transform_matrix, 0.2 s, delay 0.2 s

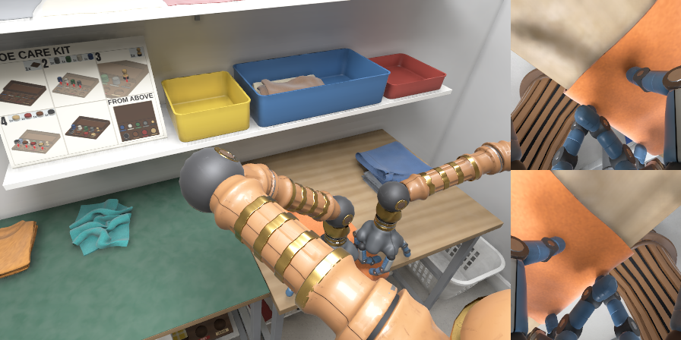R 530 -50 26, -9 6 -99, -100 0 9, 63, tips 0 -71 179, 139 0 161, 0 12 179, 21 0 142. L 530 89 26, -10 -5 -99, 100 0 -10, 63, tips 0 71 179, 139 0 161, 0 -12 179, 20 0 143. Base. Camera 79 498 920, 73 -26 -64, -33 -94 1
right matrix: -0.001 -0.996 -0.094 0.530 -0.998 -0.004 0.056 -0.050 -0.056 0.094 -0.994 0.026; gripper: 0.063; thumb: 0.000 -0.071 0.179; index: 0.139 0.000 0.161; middle: 0.000 0.012 0.179; ring: 0.021 0.000 0.142
left matrix: -0.005 0.995 -0.095 0.530 0.999 0.000 -0.053 0.089 -0.053 -0.095 -0.994 0.026; gripper: 0.063; thumb: 0.000 0.071 0.179; index: 0.139 0.000 0.161; middle: 0.000 -0.012 0.179; ring: 0.020 0.000 0.143
base: 0.000 0.000 0.000

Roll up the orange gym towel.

right matrix: -0.001 -0.994 -0.108 0.496 -0.999 -0.005 0.054 -0.050 -0.054 0.108 -0.993 0.025; gripper: 0.062; thumb: 0.000 -0.070 0.179; index: 0.139 0.000 0.162; ring: 0.020 0.000 0.143
left matrix: -0.005 0.994 -0.109 0.496 0.999 -0.001 -0.052 0.090 -0.052 -0.109 -0.993 0.024; gripper: 0.061; thumb: 0.000 0.070 0.179; index: 0.140 0.000 0.161; ring: 0.021 0.000 0.142
